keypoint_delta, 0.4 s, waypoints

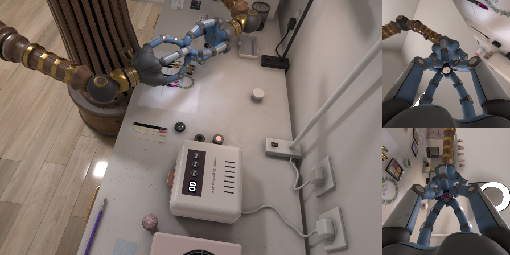R 10 532 636, 80 0 61, 42 -72 -56, 28, tips 0 -24 178, 25 -2 178, 3 23 178, -22 2 177. L 28 532 651, -79 0 -61, 10 99 -13, 29, tips 0 24 178, 24 1 178, 2 -24 178, -24 -1 177. Camera 1442, 6 84 54, 100 -7 0

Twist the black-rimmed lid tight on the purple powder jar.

R500500502507488493494511509t501512494i482506491m495481489r516496492 L496500500498485502501515499t499487493i484507491m503516491r512497494
